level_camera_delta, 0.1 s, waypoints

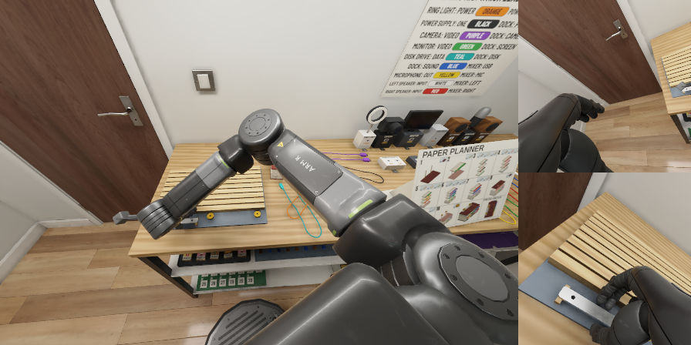R -262 553 307, -8 100 0, -8 0 100, 27, tips 15 26 125, 24 68 126, 6 68 126, -10 40 66, -21 39 59. L -427 106 -19, 0 100 0, 49 0 -87, 96, tips 15 12 123, 21 -106 124, 4 -106 125, -13 -107 122, -28 -104 102. Base. Head -30 44. Camera 582, 1 71 70, 100 -2 0

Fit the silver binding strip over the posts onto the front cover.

R501501491500500500501t500500500i500500500m500500500r500500500l500501499 L500499500500500500500 B500500500 E496499
